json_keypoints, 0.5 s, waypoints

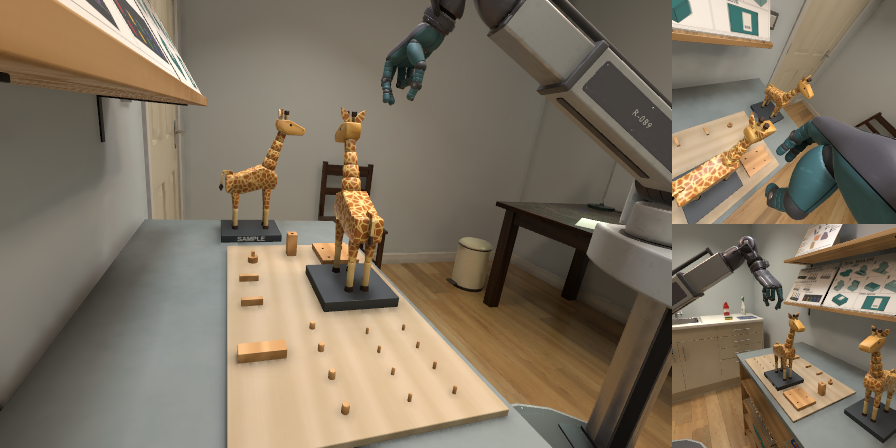R 659 -11 419, -1 19 -98, 71 -69 -14, 40, tips 15 20 122, 24 75 123, 6 75 123, -9 32 78, -18 32 70. Camera 732 745 354, 4 -96 -28, -99 -7 10
{"arm": {"points": [660.0, -33.4, 537.4, 637.8, 9.6, 423.6, 679.9, -31.7, 415.4], "thumb": [15.2, 20.3, 121.6], "index": [24.2, 74.9, 123.4], "middle": [6.4, 74.9, 123.0], "ring": [-8.9, 31.7, 78.3], "little": [-18.3, 32.2, 70.0]}}

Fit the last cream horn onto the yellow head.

{"arm": {"points": [630.8, -29.4, 539.7, 607.7, 13.7, 426.1, 650.0, -27.6, 417.5], "thumb": [15.3, 20.2, 121.6], "index": [24.2, 74.5, 123.3], "middle": [6.4, 74.6, 123.0], "ring": [-8.9, 31.5, 77.6], "little": [-17.9, 31.9, 70.1]}}
